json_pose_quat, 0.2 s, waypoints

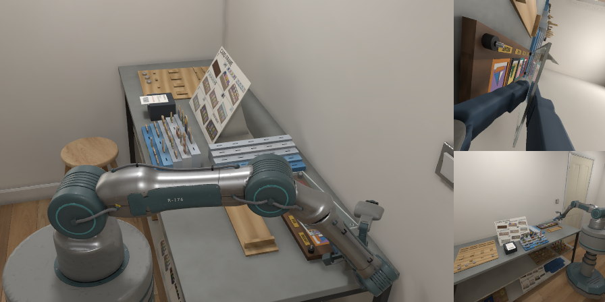R 674 137 87, -13 98 -16, -1 16 99, 2. Base. Camera 209 -877 974, 13 84 -52, 99 -14 3
{"arm": {"position": [0.674, 0.137, 0.087], "rotation": [0.047, 0.050, -0.759, -0.647], "gripper": 0.002}, "base": [0.000, 0.000, 0.000]}

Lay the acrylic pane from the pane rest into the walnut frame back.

{"arm": {"position": [0.674, 0.137, 0.088], "rotation": [0.047, 0.049, -0.758, -0.648], "gripper": 0.016}}
